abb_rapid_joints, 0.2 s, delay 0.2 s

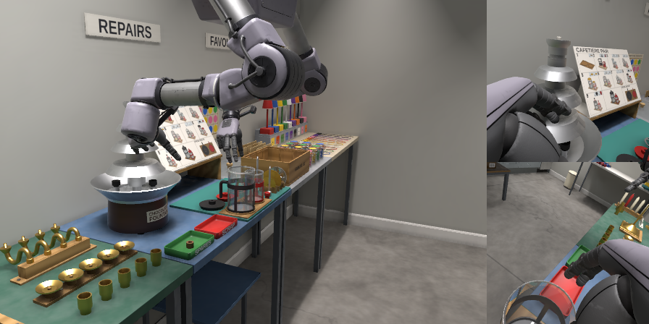R joints -26 29 115 64 -96 -84, 169 -292 212, -21 -2 -98, -18 98 2, 92, tips 15 -5 125, 25 101 125, 5 102 125, -11 40 66, -27 37 59. L joints -45 6 131 69 -55 -30, 200 82 302, -6 -73 -68, -92 31 -25, 96, tips 15 11 123, 26 -103 125, 5 -104 125, -16 -104 122, -40 -101 104. Torso joints 708. Base. Camera -452 936 513, 43 -88 -23, -90 -44 1
T_ROB_R: MoveAbsJ [-26.2,28.7,114.8,64.0,-95.9,-84.1], vmax, fine, tool0;
T_ROB_R: g_MoveTo 91.7;
T_ROB_R: Set_thumb [15.3,-5.3,124.8];
T_ROB_R: Set_index [25.4,100.8,125.4];
T_ROB_R: Set_middle [5.0,102.1,125.2];
T_ROB_R: Set_ring [-11.3,39.8,66.1];
T_ROB_R: Set_little [-27.0,37.3,59.3];
T_ROB_L: MoveAbsJ [-45.0,5.7,131.0,68.7,-54.6,-29.8], vmax, fine, tool0;
T_ROB_L: g_MoveTo 96.0;
T_ROB_L: Set_thumb [15.1,10.8,123.4];
T_ROB_L: Set_index [25.6,-102.7,125.4];
T_ROB_L: Set_middle [5.0,-104.2,125.3];
T_ROB_L: Set_ring [-15.9,-104.2,121.7];
T_ROB_L: Set_little [-39.6,-101.3,103.6];
Set_torso [707.7];
Set_base [0.0,0.0,0.0];

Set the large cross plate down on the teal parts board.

T_ROB_R: MoveAbsJ [-25.8,32.0,115.1,66.3,-90.7,-79.5], vmax, fine, tool0;
T_ROB_R: g_MoveTo 83.6;
T_ROB_R: Set_thumb [15.1,-1.7,124.4];
T_ROB_R: Set_index [25.2,95.3,125.8];
T_ROB_R: Set_middle [5.0,95.4,125.1];
T_ROB_R: Set_ring [-11.5,40.1,66.3];
T_ROB_R: Set_little [-26.6,37.4,59.5];
T_ROB_L: Set_thumb [15.2,10.9,124.1];
T_ROB_L: Set_index [25.8,-104.4,125.5];
T_ROB_L: Set_middle [5.0,-104.4,125.3];
T_ROB_L: Set_ring [-16.0,-104.3,121.7];
T_ROB_L: Set_little [-39.4,-101.6,103.9];
Set_base [0.0,-0.1,0.0];
